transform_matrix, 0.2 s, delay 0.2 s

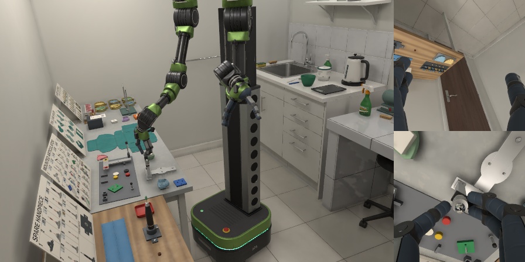R 554 -41 915, 0 0 -100, -24 97 0, 23, tips 0 -21 145, 12 19 146, -12 20 147. L 390 563 1230, 41 46 -79, -38 87 30, 126, tips 0 75 145, 12 -74 147, -12 -74 147. Base. Camera 1191 1432 1705, -51 -76 -40, -81 59 -8
right matrix: -0.970 -0.245 0.000 0.554 -0.245 0.970 -0.005 -0.041 0.001 -0.004 -1.000 0.915; gripper: 0.023; thumb: 0.000 -0.021 0.145; index: 0.012 0.019 0.146; middle: -0.012 0.020 0.147
left matrix: -0.828 -0.384 0.409 0.390 -0.178 0.872 0.457 0.563 -0.532 0.305 -0.790 1.230; gripper: 0.126; thumb: 0.000 0.075 0.145; index: 0.012 -0.074 0.147; middle: -0.012 -0.074 0.147
base: 0.000 0.000 0.000

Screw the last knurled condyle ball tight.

right matrix: -0.970 -0.244 0.001 0.554 -0.244 0.970 -0.004 -0.042 0.000 -0.004 -1.000 0.916; gripper: 0.011; thumb: 0.000 -0.017 0.145; index: 0.012 0.013 0.146; middle: -0.012 0.011 0.147
left matrix: -0.828 -0.384 0.409 0.390 -0.178 0.871 0.457 0.563 -0.532 0.306 -0.789 1.230
